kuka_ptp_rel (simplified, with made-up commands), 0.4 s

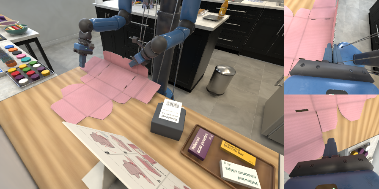R joints -2 1 97 1 -74 89, 538 -200 860, 42 2 -91, 91 4 42, 0. L joints 2 -11 107 46 -94 94, 374 66 894, 3 -72 -69, -100 -3 -1, 7. Torso joints 749. Base. Camera 890 534 1293, -59 -44 -68, -62 79 2

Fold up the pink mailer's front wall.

R: PTP_REL {A1 -0.01, A2 -0.22, A3 0.38, A4 -0.01, A5 -0.08, A6 0.01}
L: PTP_REL {A1 -0.01, A2 -2.42, A3 -2.07, A4 -0.36, A5 3.71, A6 -2.90}
L: GRIP(0.0)
